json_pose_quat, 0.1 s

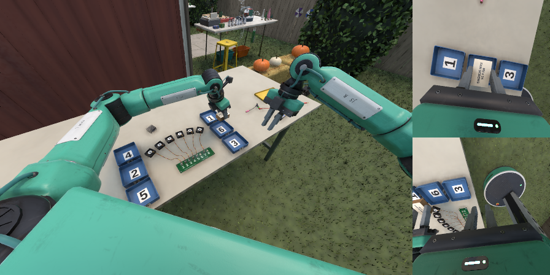R 561 -112 199, -22 19 -96, -67 -75 0, 19. L 684 78 115, 28 -24 -93, -66 -75 0, 39. Camera 132 20 567, 63 17 -76, 25 -97 0
{"right": {"position": [0.561, -0.112, 0.199], "rotation": [0.052, -0.924, 0.352, 0.140], "gripper": 0.019}, "left": {"position": [0.684, 0.078, 0.115], "rotation": [0.064, 0.919, -0.347, 0.176], "gripper": 0.039}}

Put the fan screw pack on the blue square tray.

{"right": {"position": [0.560, -0.112, 0.199], "rotation": [0.051, -0.924, 0.352, 0.140]}, "left": {"position": [0.684, 0.078, 0.104], "gripper": 0.029}}
